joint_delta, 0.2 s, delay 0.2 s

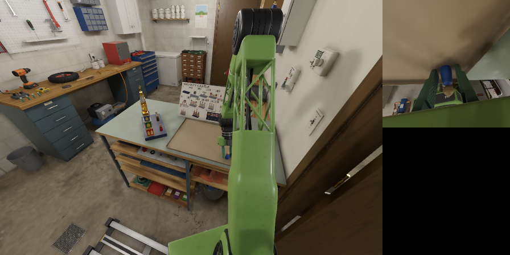R joints 20 37 130 -8 42 -4, 516 -187 9, -47 7 -88, -15 -99 0, 36. Torso joints 637. Base. Head -14 38. Camera 24 173 691, 77 -20 -61, -25 -97 0

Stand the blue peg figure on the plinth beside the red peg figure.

R500500500500500500465 B500500500 E500500
